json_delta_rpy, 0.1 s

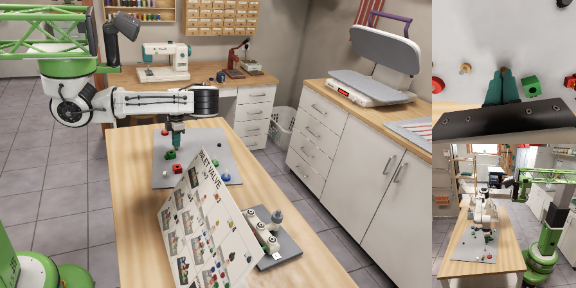R 669 264 44, 0 0 -100, 16 -99 0, 7. Base. Camera 466 -865 769, 28 80 -53, 95 -29 7

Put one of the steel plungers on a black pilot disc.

{"arm": {"position": {"x": 1.1, "y": -4.4, "z": 18.6}, "grip": 0.00}}
